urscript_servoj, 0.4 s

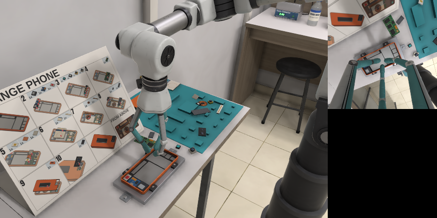R joints 72 1 -93 85 -108 85 53, 389 181 77, 1 1 -100, -85 -52 -1, 13, tips 0 -13 200, 11 7 199, -11 6 199. Torso joints 436. Base. Camera 50 680 626, 43 -70 -56, -84 -54 3
servoj([1.2649, 0.0184, -1.6161, 1.4822, -1.8868, 1.4870, 0.9332])
rq_move(236)
set_thumb([0.000, -0.013, 0.200])
set_index([0.011, 0.007, 0.199])
set_middle([-0.011, 0.006, 0.199])
set_torso([0.436])
set_base([0.000, 0.000, 0.0000])

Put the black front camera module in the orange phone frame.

servoj([1.2728, 0.2734, -1.6533, 1.7374, -1.8914, 1.4634, 0.8453])
